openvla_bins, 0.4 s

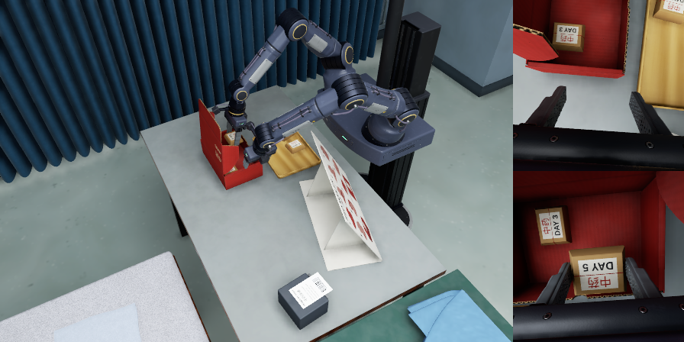R -97 -139 1871, -13 75 65, -45 -63 64, 65. L -1 -37 1724, -15 37 92, 89 -35 29, 80. Base. Camera 2132, -6 -69 -72

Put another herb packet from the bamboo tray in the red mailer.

89 182 166 128 128 128 115 128 128 128 128 128 128 185 128 128 128
